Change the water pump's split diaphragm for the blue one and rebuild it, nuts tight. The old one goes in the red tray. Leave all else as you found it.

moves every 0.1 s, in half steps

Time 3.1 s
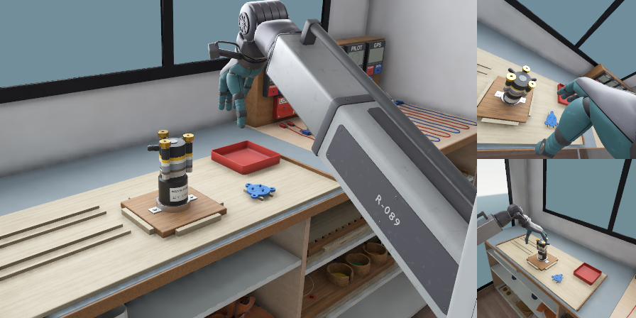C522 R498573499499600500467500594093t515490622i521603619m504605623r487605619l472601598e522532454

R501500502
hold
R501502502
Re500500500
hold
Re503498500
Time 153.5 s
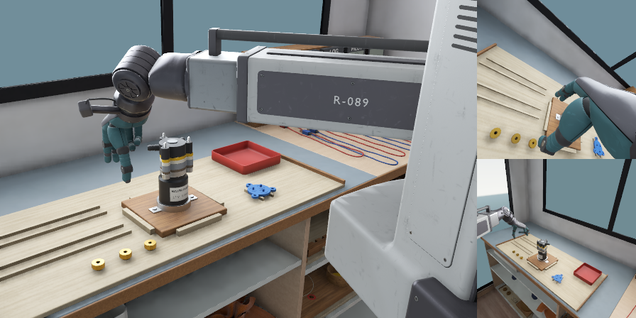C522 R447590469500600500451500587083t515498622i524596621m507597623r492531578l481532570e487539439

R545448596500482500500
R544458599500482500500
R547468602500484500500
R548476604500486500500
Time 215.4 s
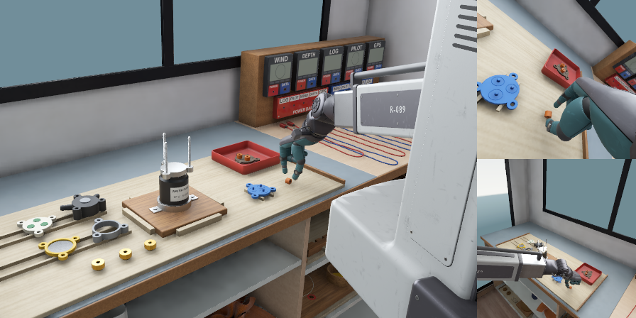C522 R538628552500600499450500587010t515527622i515570623m506534581r492530573l482531565e562571507

R501490502502554499500i500499500m500502504r500501503l500501502
R498490501502552499500i500498500r500501503l500501502
R500492503502546499500m500501503r500501502l500501504
R501492502500536500500
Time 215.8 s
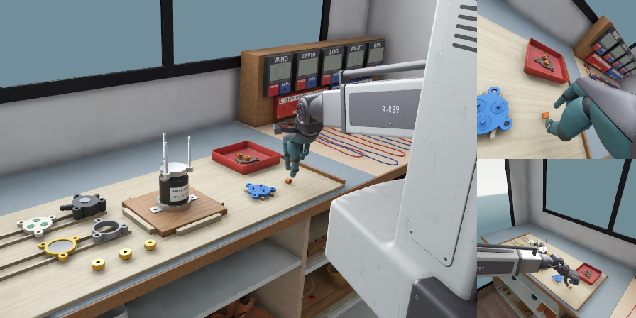C522 R538626552500600500485500599010t515527622i515569623m506536585r492531577l482532568e554569503

R501494502500524500500m500501502
R501496502500516500500
R500498503500508500500
hold
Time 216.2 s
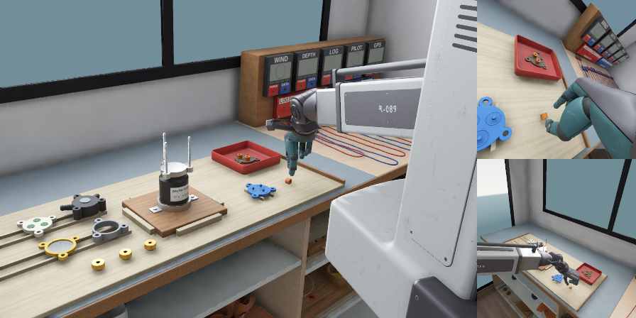C522 R538625552500600500498500600011t515527622i515568623m506537586r492531578l482532570e551568502

hold
hold
hold
R502500499502504503500
R503500498503508508500
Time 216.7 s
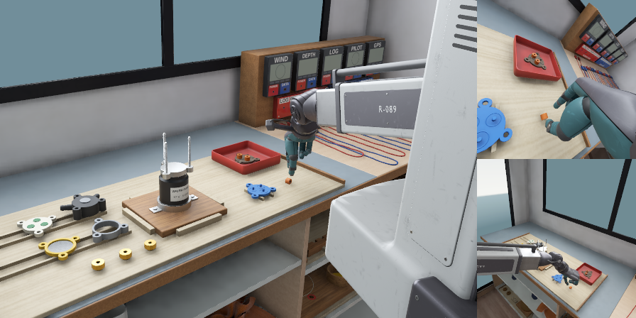C522 R538625551498600501500499600011t515527622i515568623m506537586r492531578l482532570e551568502

R506500498505514514500
R508498497505520521500
R508498494511530532500
R510500493515538541500
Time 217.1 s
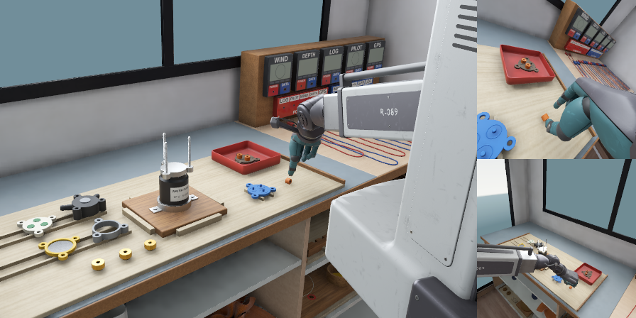C522 R539625551481598509518495598011t515527622i515568623m506537586r492531578l482532570e555570498

R513502493517544544500
R513506493516544545500
R510508493516544545500
R507510493514544544500
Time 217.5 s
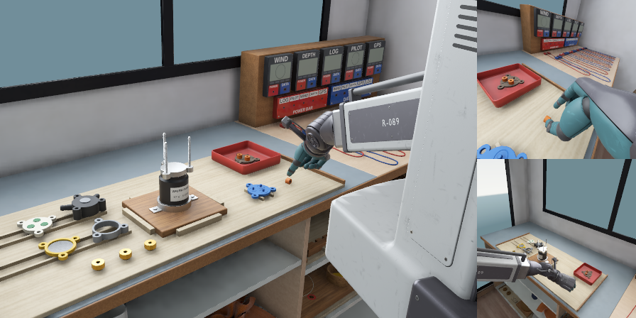C522 R540625550456585530550496587011t515527622i515568623m506537586r492531578l482532570e559575489

R504510495513536535500
R503510498509526526500
R503514500505514514500
R501516502
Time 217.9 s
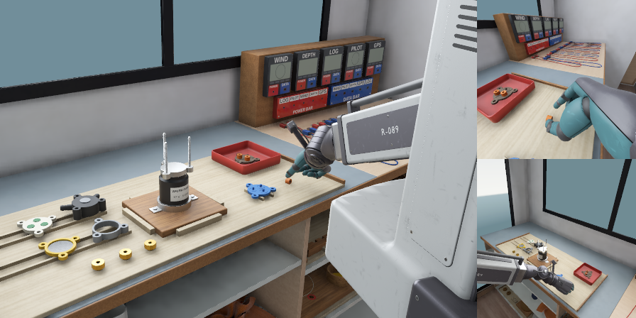C522 R541628549449575542563500577011t515527622i515568623m506537586r492531578l482532570e558581485

hold
hold
hold
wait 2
R498506504
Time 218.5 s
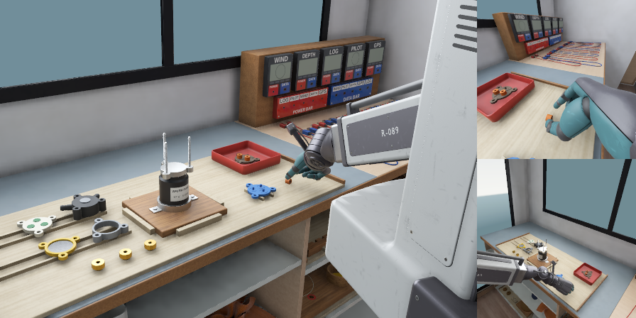C522 R541628549449576542563500577011t515527622i515568623m506537586r492531578l482532570e558582485

R496512505
R495516506
R496516505
R496516505
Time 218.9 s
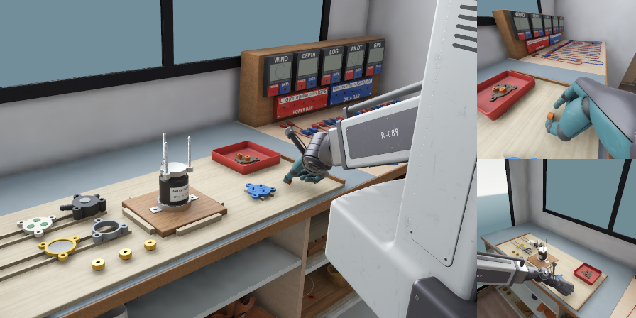C522 R540631550449576542563500577011t515527622i515568623m506537586r492531578l482532570e557584486

R495514506
R495514506
R496512505
R498510504
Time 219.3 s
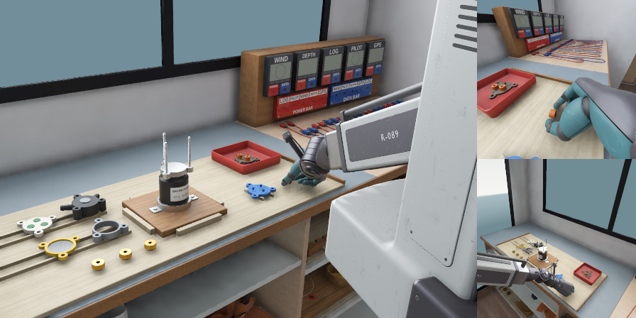C522 R539634551449576541563500577010t516527622i515568623m506537586r492531578l482532570e556587487

R499506506
R499506506t499499500
Rt498499500
hold
Rt497499500
Rt496499500
hold
Rt497500501i500497500
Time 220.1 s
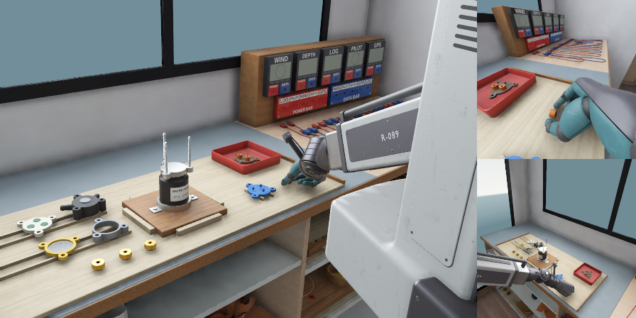C522 R538634551449576541563500577010t517527622i515568623m506537586r492531578l482532570e556587487

Rt498503500i501494499
Ri501494499
Rt498504500
Ri500501500
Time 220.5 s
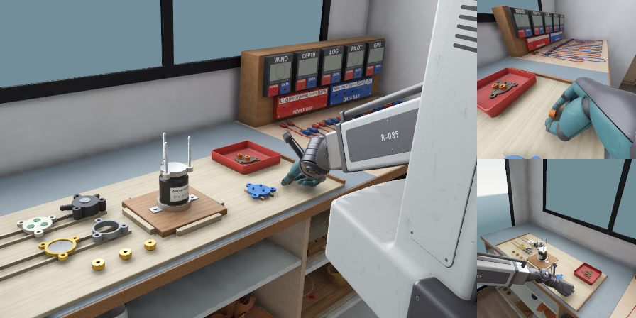C522 R538634551449576541563500578006t517528622i516562622m506537586r492531578l482532570e556587487

Rt498504500i499503501
Rt498505500
Rt498506500i500501500
Ri500497500
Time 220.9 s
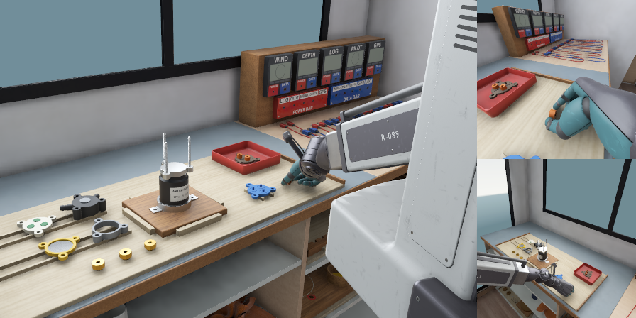C522 R538634551449575541563500578006t517530623i515565622m506537586r492531578l482532570e556587487

Rt498507500
Rt497507499i500499500
R501502504i500498500
R501498504t497506499i501496499
